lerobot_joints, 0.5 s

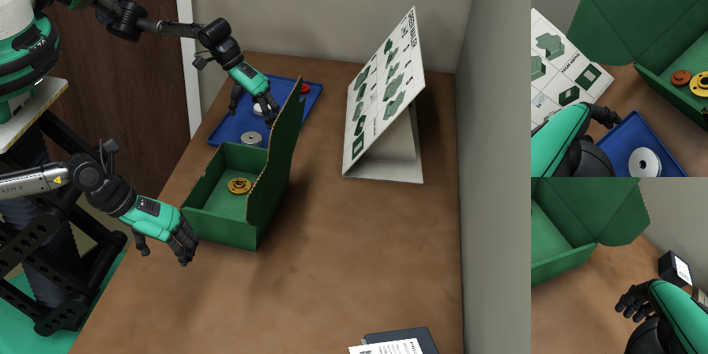R joints 37 77 -49 122 52 -51 36, 454 -267 899, -1 0 -100, 97 24 -1, 56, tips 15 12 125, 21 82 125, 4 82 125, -12 83 121, -27 85 110. L joints 16 44 -19 113 38 -69 16, 492 236 866, -1 0 -100, -97 25 1, 95, tips 15 8 124, 24 -102 125, 7 -104 125, -10 -40 66, -21 -39 59. Torso joints 287. Base. Camera 788 -924 1656, -17 75 -64, 98 22 0
{"right_j1.pos": 36.9, "right_j2.pos": 77.0, "right_j3.pos": -48.5, "right_j4.pos": 121.8, "right_j5.pos": 52.2, "right_j6.pos": -51.4, "right_j7.pos": 35.9, "right_grip.pos": 58, "right_thumb_x.pos": 14.8, "right_thumb_y.pos": 11.6, "right_thumb_z.pos": 124.5, "right_index_x.pos": 20.9, "right_index_y.pos": 82.4, "right_index_z.pos": 125.2, "right_middle_x.pos": 4.2, "right_middle_y.pos": 82.4, "right_middle_z.pos": 125.0, "right_ring_x.pos": -12.0, "right_ring_y.pos": 82.8, "right_ring_z.pos": 121.4, "right_little_x.pos": -27.0, "right_little_y.pos": 84.7, "right_little_z.pos": 109.6, "left_j1.pos": 16.4, "left_j2.pos": 44.5, "left_j3.pos": -19.0, "left_j4.pos": 112.5, "left_j5.pos": 37.8, "left_j6.pos": -68.5, "left_j7.pos": 16.1, "left_grip.pos": 99, "left_thumb_x.pos": 14.9, "left_thumb_y.pos": 7.5, "left_thumb_z.pos": 124.0, "left_index_x.pos": 23.8, "left_index_y.pos": -102.0, "left_index_z.pos": 125.2, "left_middle_x.pos": 6.6, "left_middle_y.pos": -103.7, "left_middle_z.pos": 125.1, "left_ring_x.pos": -10.3, "left_ring_y.pos": -40.1, "left_ring_z.pos": 65.7, "left_little_x.pos": -21.1, "left_little_y.pos": -39.5, "left_little_z.pos": 59.1, "t1.pos": 287.3, "forward.pos": 0.0, "left.pos": 0.0, "turn_left.pos": 0.0}

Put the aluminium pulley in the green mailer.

{"right_j1.pos": 36.9, "right_j2.pos": 77.0, "right_j3.pos": -48.5, "right_j4.pos": 121.8, "right_j5.pos": 52.2, "right_j6.pos": -51.4, "right_j7.pos": 35.9, "right_grip.pos": 58, "right_thumb_x.pos": 15.1, "right_thumb_y.pos": 12.4, "right_thumb_z.pos": 124.5, "right_index_x.pos": 21.0, "right_index_y.pos": 82.8, "right_index_z.pos": 125.2, "right_middle_x.pos": 4.3, "right_middle_y.pos": 82.2, "right_middle_z.pos": 124.9, "right_ring_x.pos": -12.0, "right_ring_y.pos": 82.1, "right_ring_z.pos": 121.3, "right_little_x.pos": -27.0, "right_little_y.pos": 84.8, "right_little_z.pos": 109.5, "left_j1.pos": 13.5, "left_j2.pos": 42.4, "left_j3.pos": -22.1, "left_j4.pos": 104.4, "left_j5.pos": 37.1, "left_j6.pos": -58.4, "left_j7.pos": 9.6, "left_grip.pos": 75, "left_thumb_x.pos": 15.0, "left_thumb_y.pos": -3.1, "left_thumb_z.pos": 124.3, "left_index_x.pos": 23.9, "left_index_y.pos": -89.7, "left_index_z.pos": 125.1, "left_middle_x.pos": 6.6, "left_middle_y.pos": -90.2, "left_middle_z.pos": 125.1, "left_ring_x.pos": -10.4, "left_ring_y.pos": -40.0, "left_ring_z.pos": 65.7, "left_little_x.pos": -21.4, "left_little_y.pos": -39.5, "left_little_z.pos": 58.4, "t1.pos": 287.2, "forward.pos": 0.2, "left.pos": 0.1, "turn_left.pos": 0.0}
